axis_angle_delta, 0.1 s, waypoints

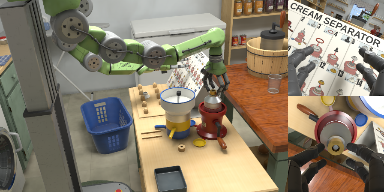R 673 -19 230, 6 4 -100, -51 86 0, 42, tips 19 -29 146, 18 29 146, -18 29 147, -18 -28 147. L 609 365 228, 98 19 -8, 21 -92 34, 88, tips 18 52 146, 18 -52 147, -18 -51 147, -18 51 147. Base. Camera 222 -1206 856, 8 88 -46, 99 -13 -7

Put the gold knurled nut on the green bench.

right position: 0.2 -1.3 0.0; rotation: 0.00 0.00 -1.00 44.6; gripper: 4.2; thumb: 0.0 0.0 0.0; index: 0.0 0.0 0.0; middle: 0.0 -0.1 0.0; ring: 0.0 0.0 -0.1
left position: -0.1 2.9 2.2; rotation: -0.80 -0.02 0.60 40.9; gripper: 8.8; index: 0.0 0.0 0.0; middle: 0.0 0.0 0.0; ring: 0.0 0.0 0.0
base: 0.0 0.0 0.0
